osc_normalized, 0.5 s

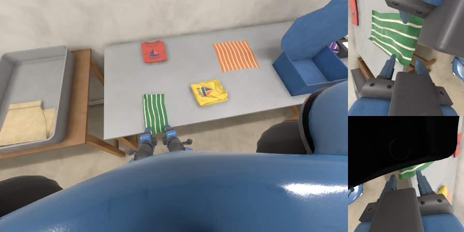R 334 -25 811, 69 11 -71, 72 -5 69, 55. L 337 75 826, 69 -11 -72, -73 -4 -69, 55. Base. Camera 88 -12 1594, 39 -8 -92, -20 -98 0

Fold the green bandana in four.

[0.080, 0.001, -0.011, 0.002, -0.227, -0.016, -0.17, 0.066, 0.019, -0.077, -0.010, -0.216, 0.015, -0.16, 0.000, 0.000, 0.000]
